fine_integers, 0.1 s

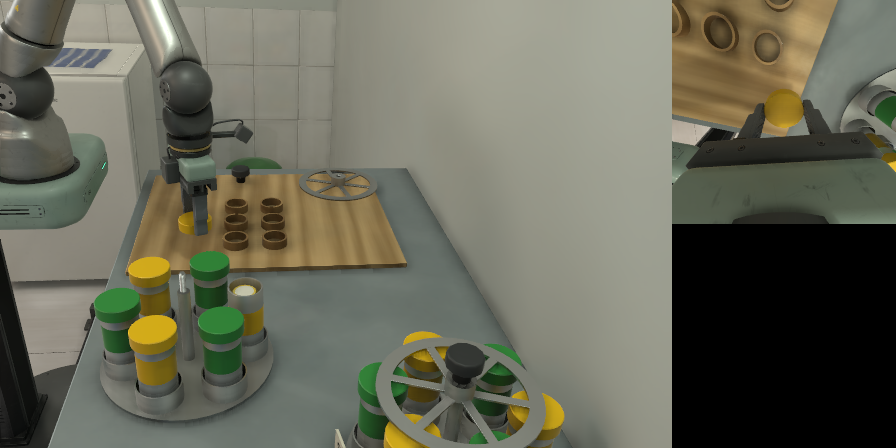R 373 -268 936, 0 0 -100, 36 -93 0, 54. Base. Camera 469 -1188 1414, 14 87 -47, 99 -13 5
37276,-26830,93593,30871,5712,-40,5395,0,0,0

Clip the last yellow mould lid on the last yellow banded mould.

38399,-30180,96174,30878,5692,-61,4397,0,3,0
